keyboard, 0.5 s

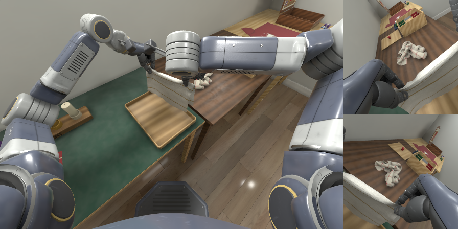R 59 329 380, -2 99 17, 49 -14 86, 0, tips 14 38 125, 17 52 126, 7 45 62, -10 43 56, -22 42 50. L -90 349 481, 16 99 1, -68 12 -72, 0, tips 15 -38 125, 18 -51 126, 7 -45 63, -10 -43 56, -22 -41 51. Base. Head 0 55. Camera 556, 0 82 57, 100 0 0

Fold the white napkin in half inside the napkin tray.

R> d9 f27 s10 i1 e11 L> d47 f13 w32 i2 e13 l1 thumb 1 -11 -5 index 2 10 -6
